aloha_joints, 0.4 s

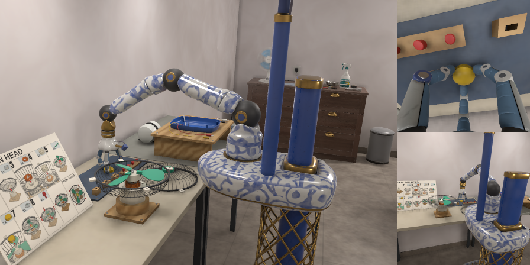R joints 10 67 24 64 -27 54 -34, 657 22 16, 1 0 -100, 64 77 1, 41, tips 0 -28 147, 25 14 147, -25 15 147. Torso joints 574. Base. Camera -200 1497 682, 28 -92 -28, -95 -30 4
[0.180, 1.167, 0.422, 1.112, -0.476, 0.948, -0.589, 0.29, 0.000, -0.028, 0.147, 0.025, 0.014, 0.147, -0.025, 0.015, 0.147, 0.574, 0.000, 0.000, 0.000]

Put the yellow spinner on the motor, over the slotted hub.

[0.183, 1.143, 0.427, 1.121, -0.471, 0.963, -0.590, 0.15, 0.000, -0.006, 0.137, -0.003, -0.002, 0.131, 0.002, -0.002, 0.132, 0.574, 0.000, 0.000, 0.000]
